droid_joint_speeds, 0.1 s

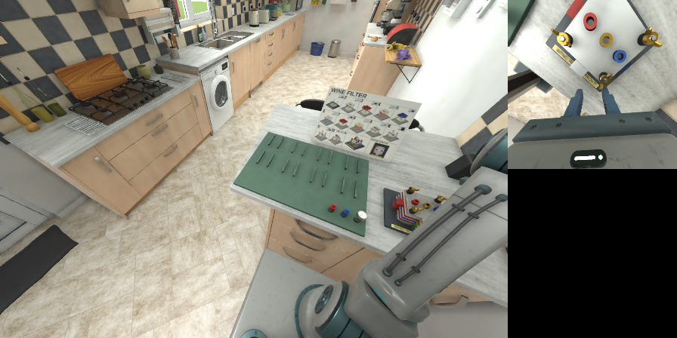R joints 18 33 -29 97 19 55 -103, 469 -328 118, 0 0 -100, 75 -66 0, 35. Torso joints 582. Base. Camera -6 182 669, 59 27 -76, 42 -91 0

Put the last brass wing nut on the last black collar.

[-0.06, -0.08, 0.07, 0.11, -0.06, -0.07, -0.15, 0.68, 0.000, 0.000, 0.000, -0.01]
